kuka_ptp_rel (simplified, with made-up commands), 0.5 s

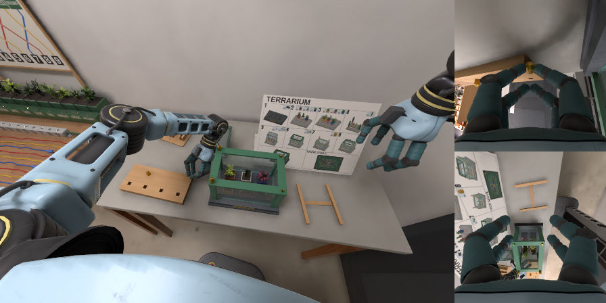R joints 111 61 -94 108 -76 100 42, 441 -261 321, 0 0 -100, -99 -11 0, 60, tips 19 -38 131, 19 38 131, -19 38 131, -19 -38 131. L joints 77 23 -112 62 -77 102 -75, 404 233 48, -64 28 -72, -40 -92 0, 10, tips 18 13 131, 19 -13 131, -19 -8 129, -19 7 129. Torso joints 763. Base. Head 15 53. Camera 126 18 635, 58 15 -80, 26 -97 0

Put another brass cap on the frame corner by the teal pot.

R: PTP_REL {A1 -0.02, A2 -0.05, A3 -0.01, A4 -0.12, A5 0.00, A6 0.01, A7 -0.07}
R: GRIP(59.8)
L: PTP_REL {A1 5.29, A2 5.87, A3 -0.66, A4 9.10, A5 1.90, A6 -0.74, A7 3.08}
L: GRIP(0.0)
L: SET_thumb({thumb_x 0.0, thumb_y -2.6, thumb_z -1.0})
L: SET_index({index_x 0.0, index_y 2.5, index_z -0.8})
L: SET_middle({middle_x 0.0, middle_y 2.4, middle_z -0.6})
L: SET_ring({ring_x 0.0, ring_y -3.6, ring_z -0.6})
